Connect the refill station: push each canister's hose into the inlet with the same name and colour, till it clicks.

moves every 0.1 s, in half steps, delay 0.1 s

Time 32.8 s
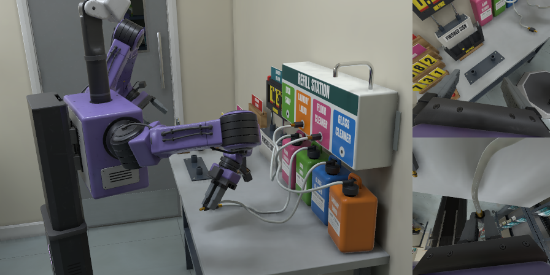C518 R495655557452579462566504425018e517577501 L448622694573566483450536421094e432529645

R540416463503414505500
R550418463501414506500
R563420462501414506500
R571422462499414506500
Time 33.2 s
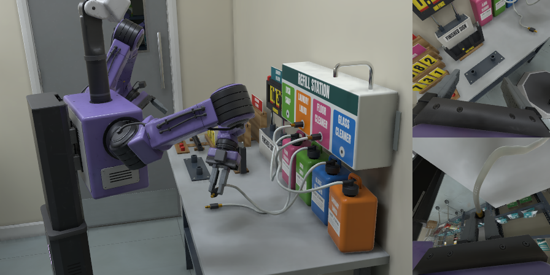C518 R503640550475579444595508469018e513562505 L448622693573566483450536421094e432529645

R577426461499414506500
R583430462499414506500
R588434461497414505500
R592438462497414505500
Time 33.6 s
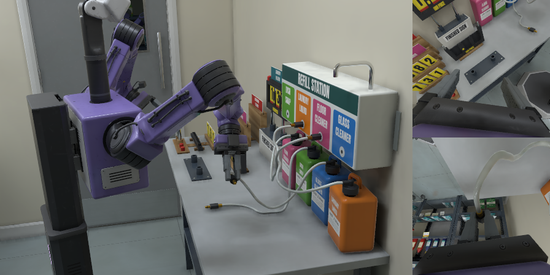C518 R517627543504579438597512521018e504548504 L448622693573566483450536421094e432529645

R594444462497414504500
R595448464497414504500
R597452467495414503500e451508419
R598456471493414503500e466540405
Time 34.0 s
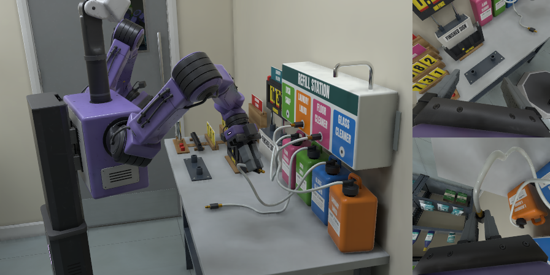C518 R533617536532578447572516567018e493542493 L448622693573566483450536421094e432529645

R599462475493412503500e479574394
R601468478494412501500e488606391
R602474482494414501500e492624400
R603478486494418499500e498632422
